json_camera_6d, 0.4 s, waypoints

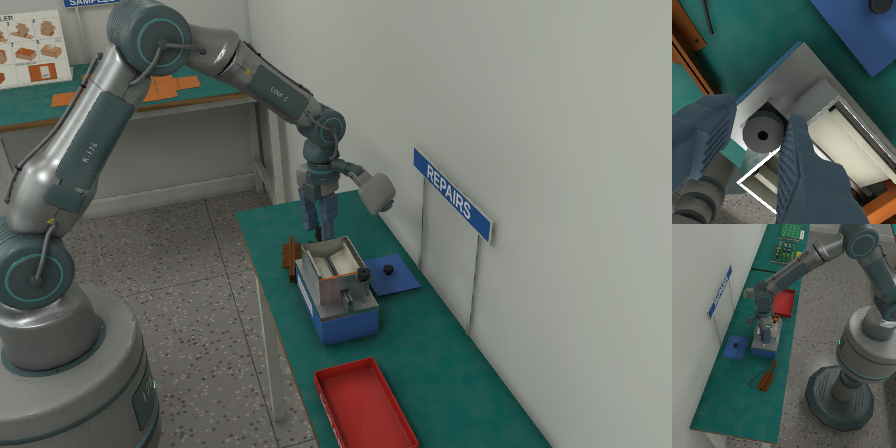R -21 18 1376, 3 85 52, 73 34 -59, 34. Base. Camera 898, -3 -85 -53
{"arm": {"position": [-0.021, 0.018, 1.376], "rotation": [0.681, -0.403, 0.611, 0.732, 0.336, -0.593], "gripper": 0.034}, "base": [0.000, 0.000, 0.000]}

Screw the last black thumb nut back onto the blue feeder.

{"arm": {"position": [-0.017, 0.013, 1.383], "rotation": [0.031, -0.529, 0.848, 0.999, -0.011, -0.044], "gripper": 0.040}, "base": [0.000, 0.000, 0.000]}
